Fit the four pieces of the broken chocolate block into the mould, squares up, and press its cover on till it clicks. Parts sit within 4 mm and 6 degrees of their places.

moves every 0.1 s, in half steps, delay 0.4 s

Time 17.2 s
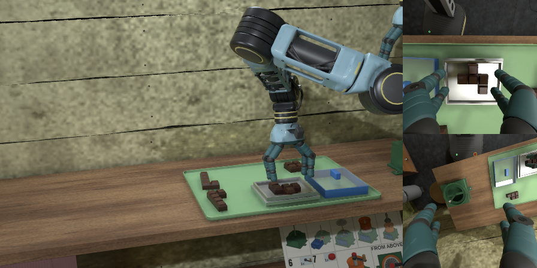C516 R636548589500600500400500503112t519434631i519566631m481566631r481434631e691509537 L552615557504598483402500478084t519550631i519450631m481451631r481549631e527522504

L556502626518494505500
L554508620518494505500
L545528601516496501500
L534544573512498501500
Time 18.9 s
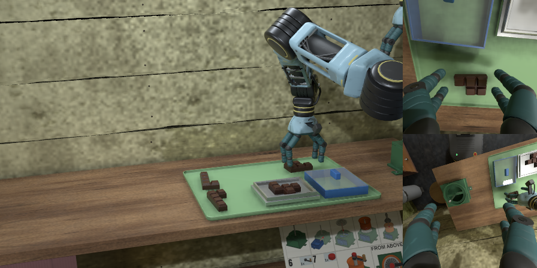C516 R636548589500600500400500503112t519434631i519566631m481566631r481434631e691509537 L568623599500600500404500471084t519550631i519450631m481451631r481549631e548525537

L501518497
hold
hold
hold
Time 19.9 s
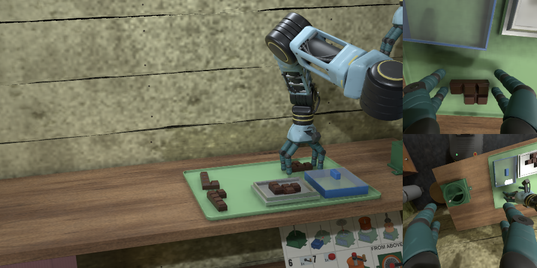C516 R636548589500600500400500503112t519434631i519566631m481566631r481434631e691509537 L568628599500600500404500472084t519550631i519450631m481451631r481549631e549528539

Lm500510499r500491500
Lm500511500r500488500
Lm500513500r500487500
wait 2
L503490496
L503480496e494498496
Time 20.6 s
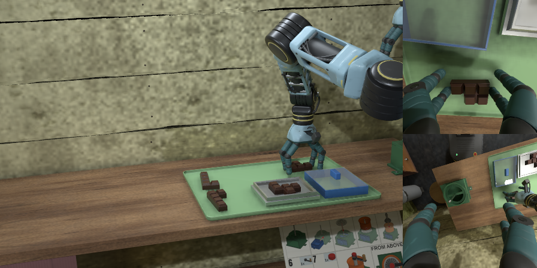C516 R636548589500600500400500502112t519434631i519566631m481566631r481434631e691509537 L568628599500600500404500471084t519550631i519450631m481458631r481542631e549528539

L501460497e490490489
L500444496500506500500
L495438489500534500500
L489442481500566500500
L483456473498592501500
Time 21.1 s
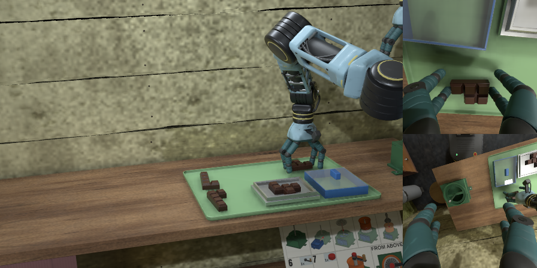C516 R636548589500600500400500503112t519434631i519566631m481566631r481434631e691508537 L568626599500600500404500471084t519550631i519450631m481458631r481542631e548527538

L478470466498606501500
L476482463498612501500
L476490463500614500500e459516464
L477494464500614500500e460522466
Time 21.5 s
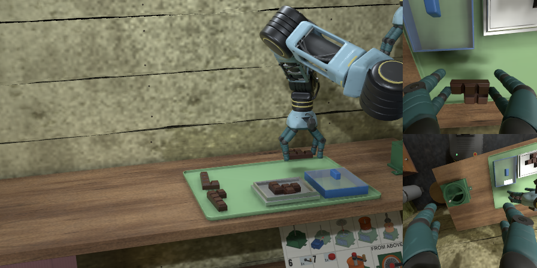C516 R636548589500600500400500502112t519434631i519566631m481566631r481434631e691508537 L566616596500600501400500502084t519550631i519450631m481458631r481542631e544523533

L477498464500614500500
L478498466501614502500
L478498466501614502500
L478498466500614500500
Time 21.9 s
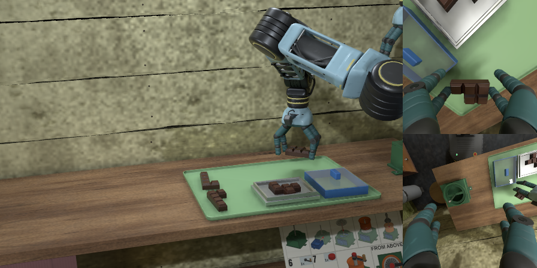C516 R636548589500600500400500502112t519434631i519566631m481566631r481434631e691508537 L562614590500600500423500564084t519550631i519450631m481458631r481542631e536525526

L478498466498614501500
L478498466498614501500e473526466
L478498466498614501500
L477498464500612500500
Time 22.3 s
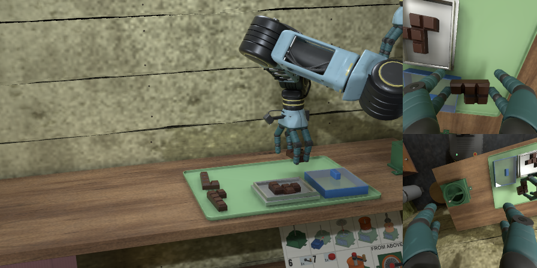C516 R636548589500600500400500503112t519434631i519566631m481566631r481434631e691508537 L558614585500600501472499596084t519550631i519450631m481458631r481542631e532527521

L476498463500612500500
L472500460500614500500
L472502458500612500500
L472510458498600501500
